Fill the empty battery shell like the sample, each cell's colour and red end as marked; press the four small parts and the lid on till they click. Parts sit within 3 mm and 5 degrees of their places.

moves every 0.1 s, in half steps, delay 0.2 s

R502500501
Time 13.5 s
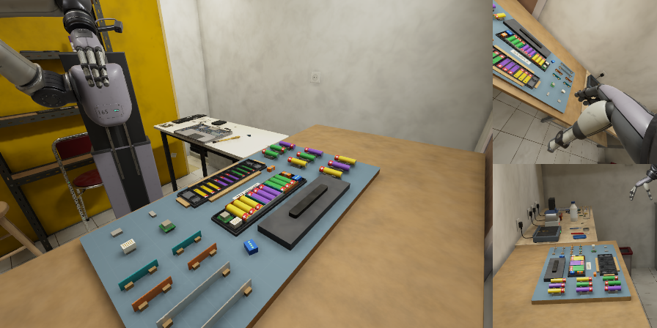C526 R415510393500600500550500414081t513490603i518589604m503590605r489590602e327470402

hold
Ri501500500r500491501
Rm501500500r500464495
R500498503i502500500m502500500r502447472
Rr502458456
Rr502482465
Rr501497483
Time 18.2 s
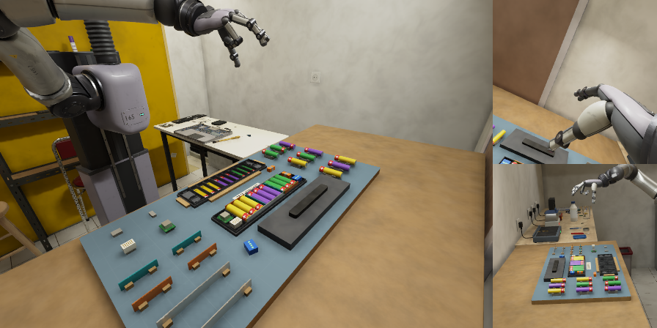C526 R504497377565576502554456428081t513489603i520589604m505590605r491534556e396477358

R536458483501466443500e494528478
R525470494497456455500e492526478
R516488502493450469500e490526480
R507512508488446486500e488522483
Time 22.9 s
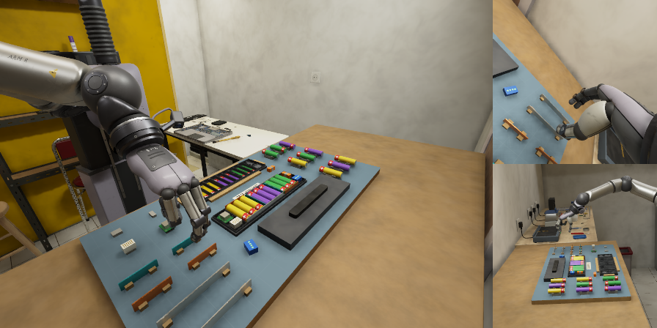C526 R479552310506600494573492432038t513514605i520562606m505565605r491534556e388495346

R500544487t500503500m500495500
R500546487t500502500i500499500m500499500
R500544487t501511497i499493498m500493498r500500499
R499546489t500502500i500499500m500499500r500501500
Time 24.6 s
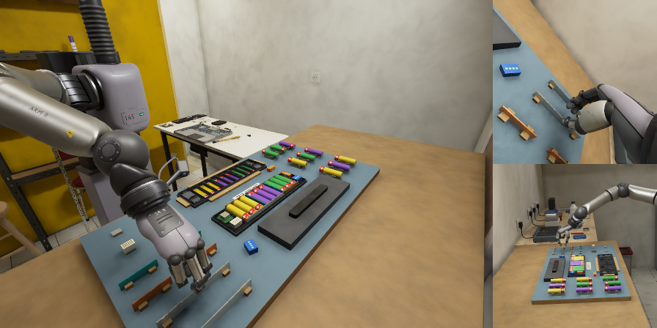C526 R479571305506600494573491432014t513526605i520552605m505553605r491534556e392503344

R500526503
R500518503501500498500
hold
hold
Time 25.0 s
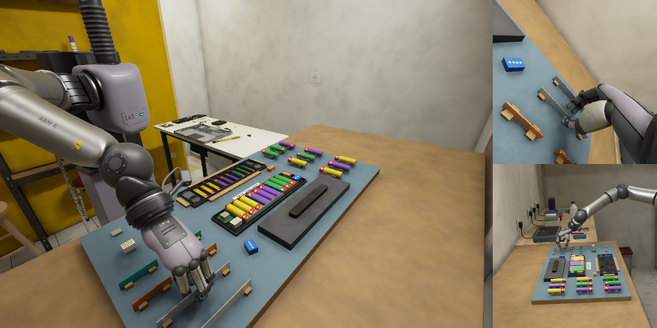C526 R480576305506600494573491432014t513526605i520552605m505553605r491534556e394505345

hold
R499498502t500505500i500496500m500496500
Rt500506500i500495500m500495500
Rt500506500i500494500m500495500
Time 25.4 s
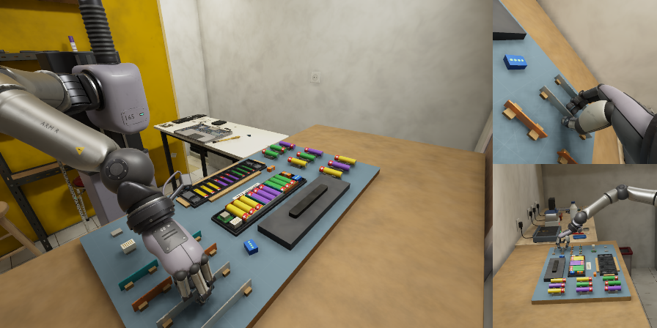C526 R480577305507600495573492432014t513526605i520552605m505553605r491534556e394506344

Rt500505500i500494500m500495500
Rt500505500i500494500m500495500
Rt500505500m500495500
Rt500505498i499497498m500499499r500500499
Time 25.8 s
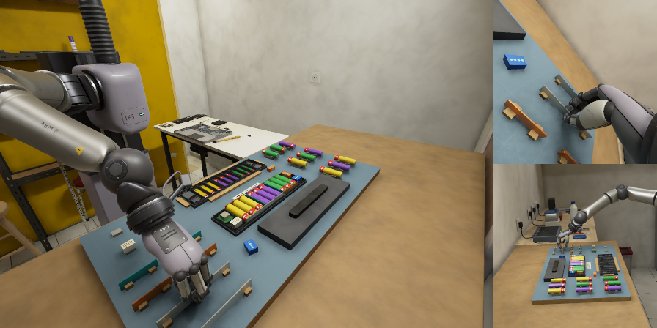C526 R480577305507600495573492432002t513532605i520546606m505547605r491534556e394506344

Rt501510495i498495497m500497497r500500497
Rt501513494i498494497m499495496
Rr500500497
Ri499493498
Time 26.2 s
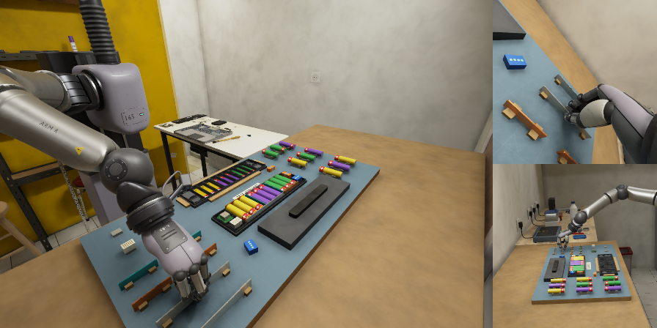C526 R480577305507600495573492432000t513534605i520545606m505545605r492534555e394506344

Ri499493497r500500498
Rr500500498
hold
Rt502512496r500500498
R500496503
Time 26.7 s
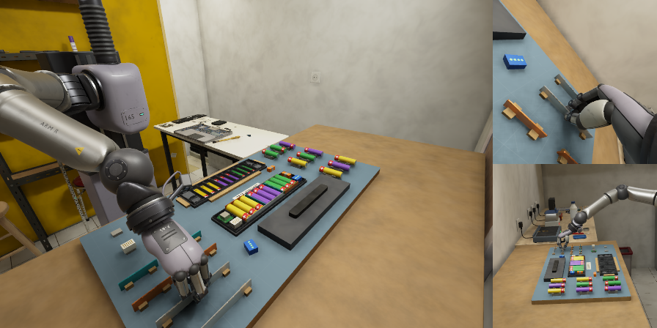C526 R480577305507600495573492432000t512535604i520544605m505545605r492534551e394506344

R500486503r500501498
R499474504
R499460514
R498452532
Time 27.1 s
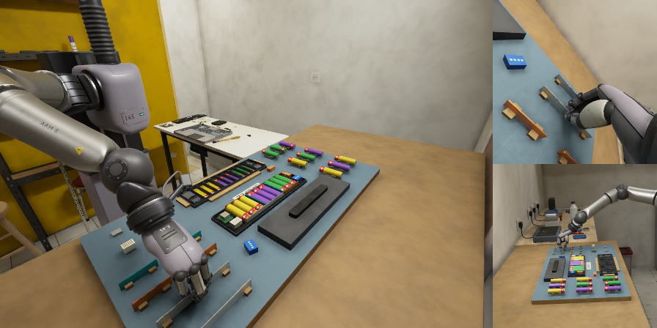C526 R480577305507600495573492432000t513535604i521544605m505545605r492534549e394506345

R501452561r500501499
R503458591e484466505
R504470622e489466507
R505480643e498470509
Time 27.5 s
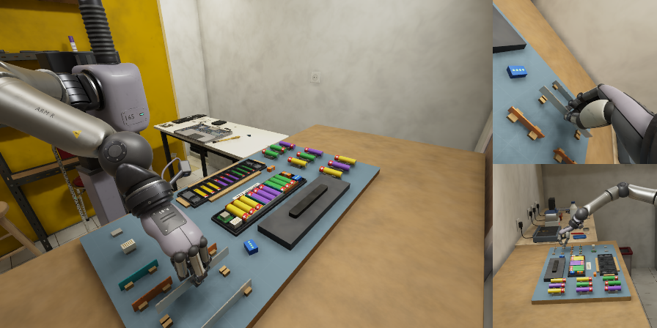C526 R480571308507600495573491432000t513535604i521544605m505545605r492535548e392502345

R505488656e509472512
R505494660
R505496660
R503498662
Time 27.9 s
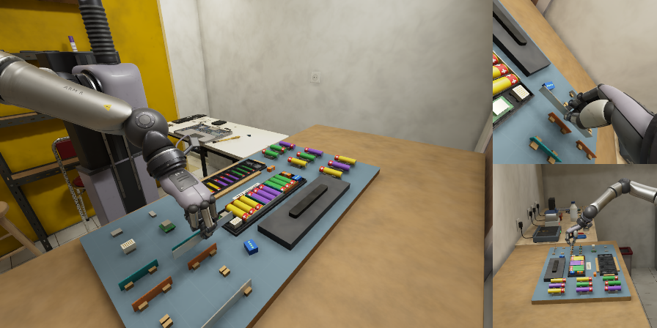C526 R481567329507600495573491432000t513535604i521544605m505545605r491536547e391497346

R503500662
R503502659e563482536
R503508649e568488540
R504514632e568496540
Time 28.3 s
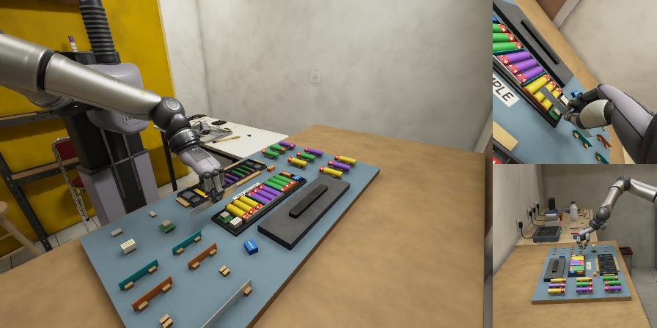C526 R482567354507600494573491432000t513535604i521544605m505545605r491536547e397492350

R503520604e559502535
R501522574e546508526
R500522543
R498520522
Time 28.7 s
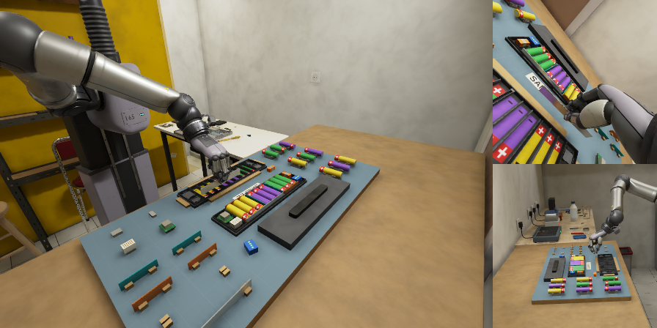C526 R483569375507600494573491432000t513535604i521544605m505545605r491536547e408491356

hold
R500508503i497492497m500496498
hold
hold
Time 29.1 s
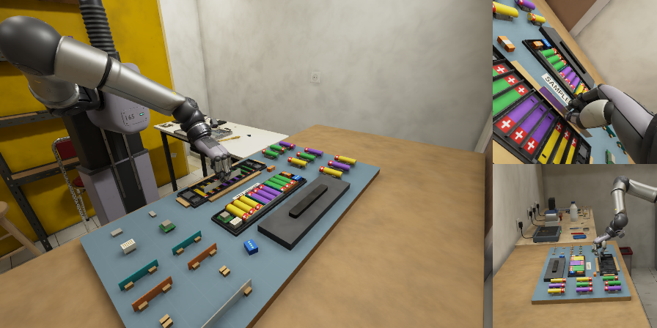C526 R483572380507600495573491432000t513535604i521544605m505545605r491536547e411492358

hold
R499498502499500502500
hold
hold
R500498503
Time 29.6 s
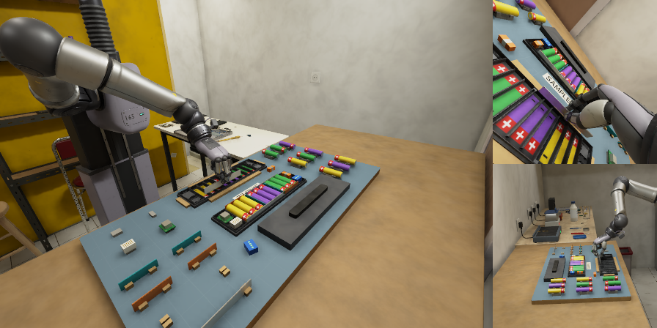C526 R483573380507600495573492432000t512535604i519544605m505545605r491536547e412493358

hold
R502500501503504500500
R503502502507506501500
R503506502507506501500
R500510503506504499500
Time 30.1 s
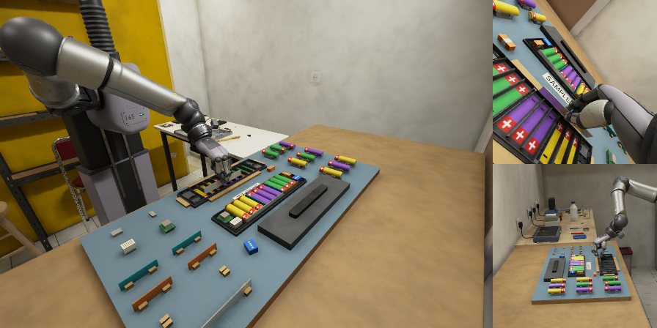C526 R483573380506600495572492431000t512535604i519544605m505545605r491536547e412493358

R499514502
R499514502
hold
hold
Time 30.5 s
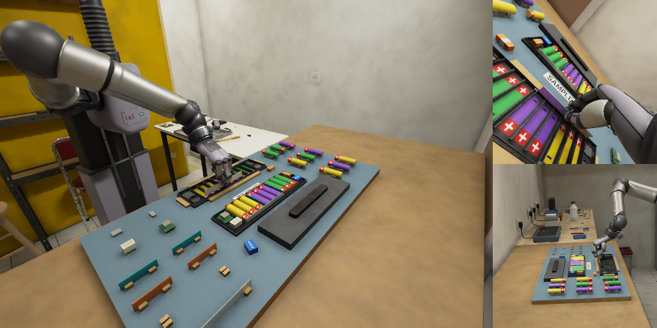C526 R483575380506600498571494429000t512535604i519544605m505545605r491536547e412494358

hold
hold
R500502503
R500506503t501509497i499494498m500497499
Rt500503499i500498499m500499499
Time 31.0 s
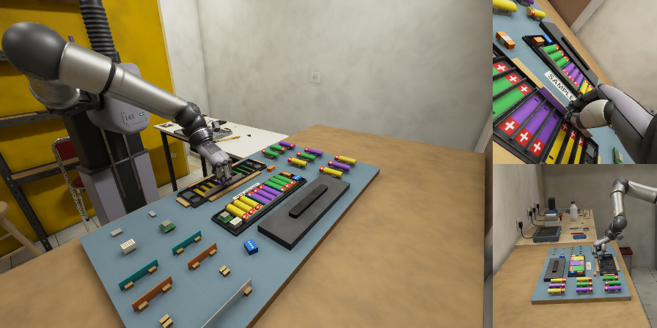C526 R483576380506600498571494429000t512535604i519544605m505545605r491536547e413494358

Rt500499500i500501500m500501500
Rt500498500i500502500m500502500
Rt500496500i500503500m500503500
Rt500495500i500504500m500504500
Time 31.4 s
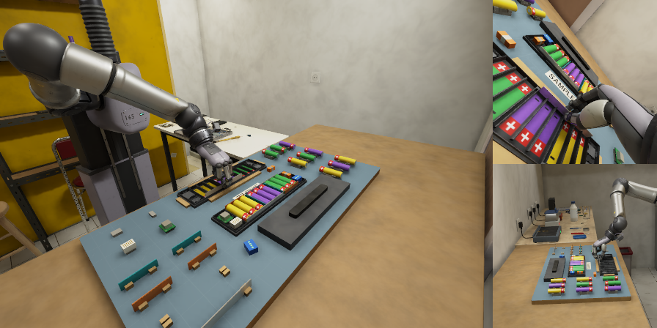C526 R484576380506600498571494429000t512534604i520546606m505547605r491536547e413495358

R499500502t500491501i500506500m500506500r500499504
Rt500490501m500503500
Rt500490501r500499505
Rt500492500r500499504
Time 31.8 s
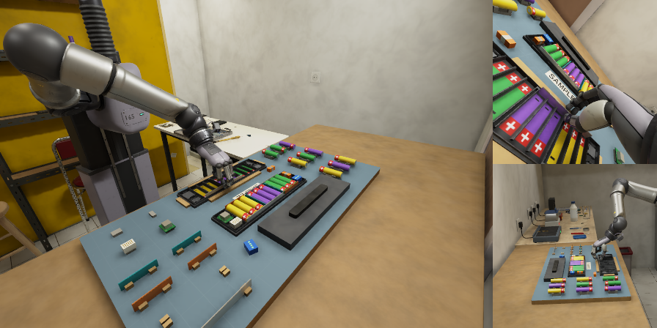C526 R484576380506600498571494429009t512531604i519551606m505552605r492535549e413495358

R499498502t500493500r500499504
R499488502t501495501
R500474500
R501460488t500500501
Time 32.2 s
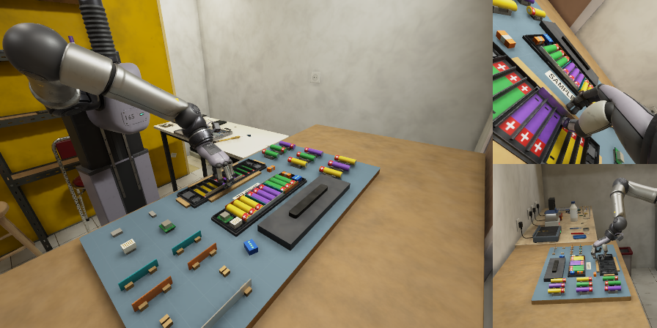C526 R483576380506600498571494429017t512523604i520553606m505552605r492534555e413495358

R502454471t500504500
R505458438
R506466404497500500500t500504500e446498468
R511476369497498500500
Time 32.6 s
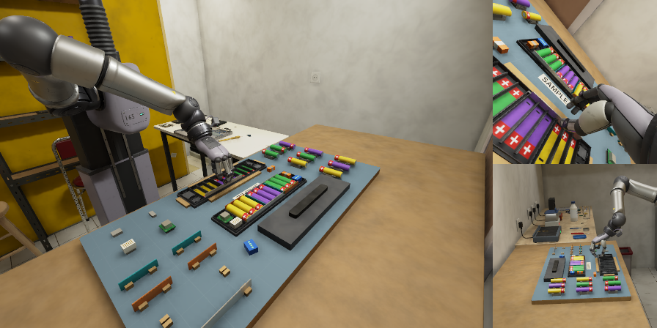C526 R484571378506600498571494429017t513523605i520553606m505552605r492534555e410492357

R512484345
R513492330497498500500
R512496325
R512498325e471532475
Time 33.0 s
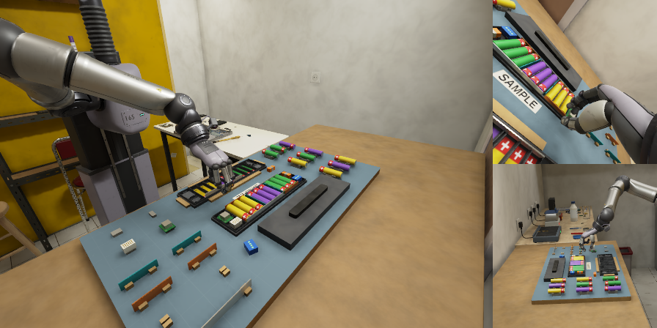C526 R485567358506600497571494430014t513526605i520553606m505552605r492534555e402493352

R511498323496498499500
R512500325
R511502326
R512508337496498499500
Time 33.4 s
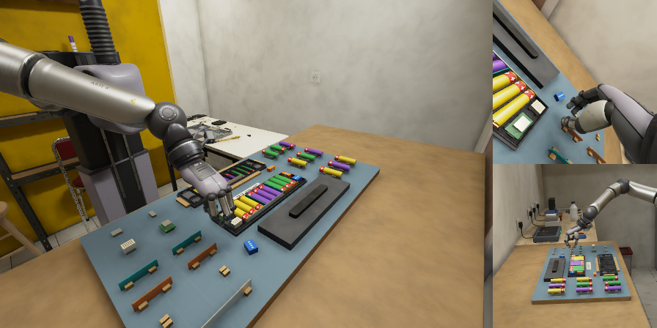C526 R487567330506600496572493431014t513526605i520553606m505552605r492534555e397497348

R509512355
R506516388
R503518421
R503512457
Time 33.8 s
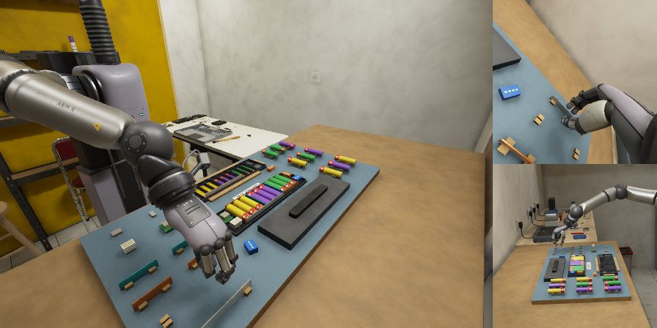C526 R488569304506600495572493431014t513526605i520553606m505552605r492534555e400504347

hold
hold
hold
R499498502
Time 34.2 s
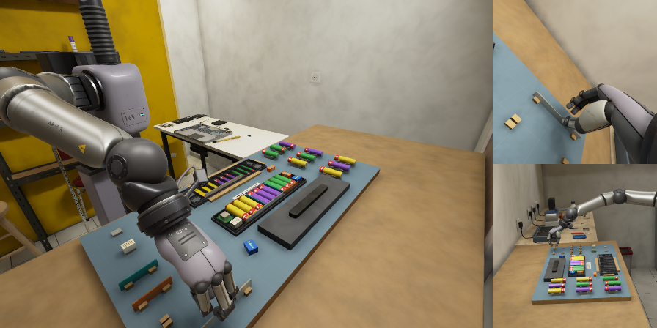C526 R489571296506600495572492432014t513526605i520553606m505552605r492534555e404510348

hold
R499500502
R500508503498498499500
R499518504
R501528506
R499530504
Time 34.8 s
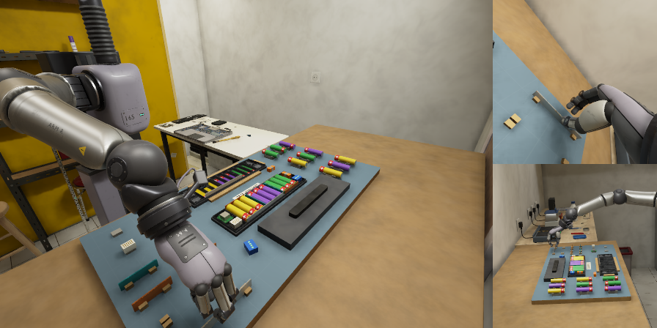C526 R489572296506600494573492432014t513526605i520553606m505552605r492534555e404511348

R500524503
R500516503
R500508503
hold
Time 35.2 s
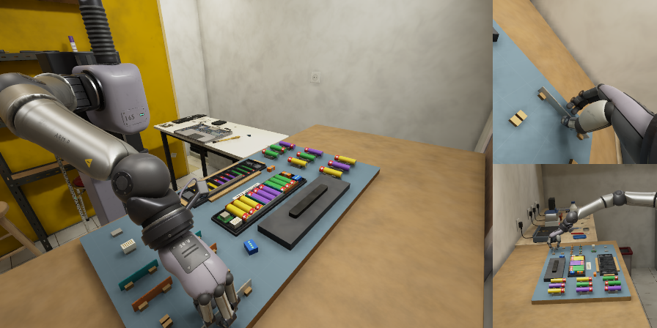C526 R489576296507600494573491432014t513526605i520553606m505552605r492534555e405513348

hold
Rt499505500i500494500m500496501
Rt499506500
Rt500506500i500493500m500495500
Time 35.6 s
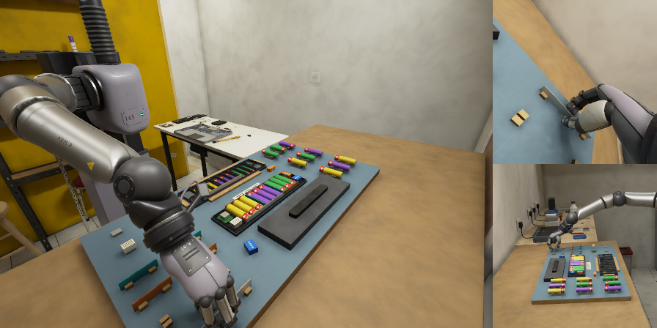C526 R489577296507600494573491432014t513526605i520553606m505552605r492534555e405514348

Rt500506499i500493499m500494499
Rt500506499i500494499m500494499
Rt500502499i500498499m500499499
Rt501507497i499496498m500499498r500500499
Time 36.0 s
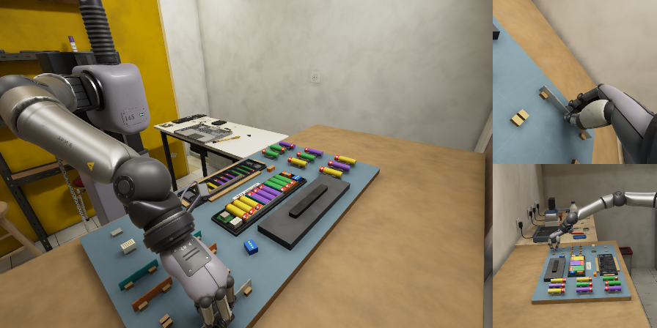C526 R489577296506600494573491432000t513533605i520545606m505546605r492534555e405514348

Rt501512495i498494497m500497497r500500497
Rt501513495i498493497m500495497
Rm500495498r500500498
Rr500500498
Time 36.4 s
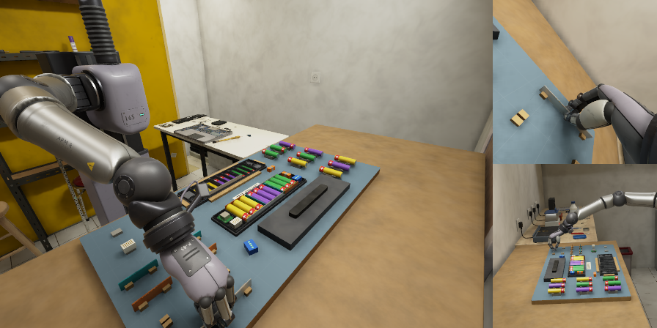C526 R489578296506600494573491432000t513534604i520544605m505545604r492534553e405514348

R499496502r500500498
R499486502r500500498
R499474504e491494495
R498460516r500501498
R497452533
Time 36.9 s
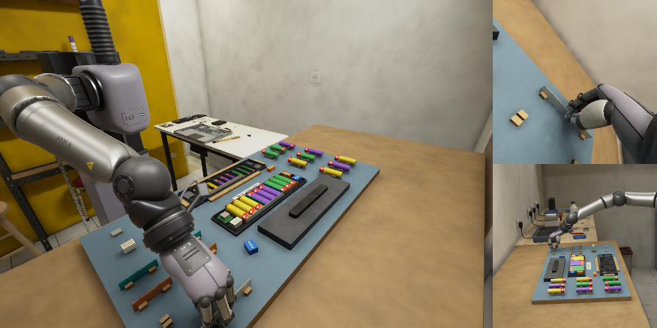C526 R489577296506600494573491432000t513534604i520544605m505545604r492534550e405513348

R495452565
R492458598t502511496r500501498
R491468632e463434499
R488480655e468442503
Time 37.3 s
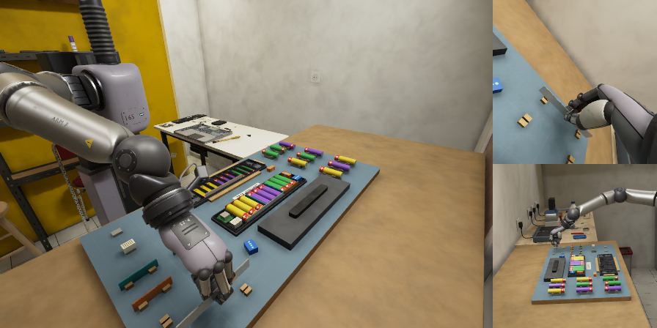C526 R489570302507600494573491432000t512534604i520544605m505545605r492535549e402509347

R486488669
R486494674
R488496675
R487498677e520470520
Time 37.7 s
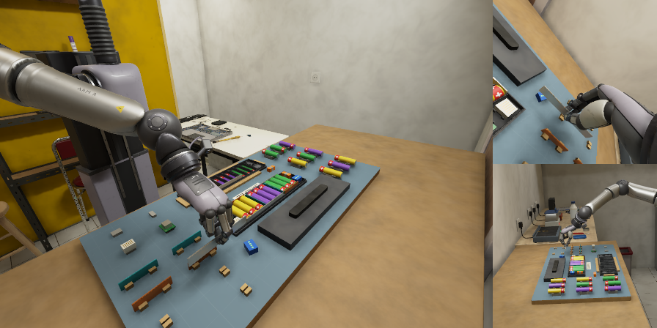C526 R487567325507600494573491432000t513534604i520544605m505545605r492536547e397499347

R488498675e530474523
R486498674
R486498674
R486498674
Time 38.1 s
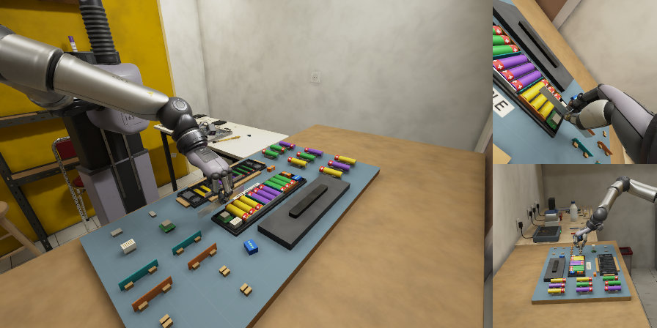C526 R486567352507600494573491432000t513534604i520544605m505545605r492536547e399493350

R488500675502500501500
R488504673e577490564
R489510661e578498569
R487516644e574506568
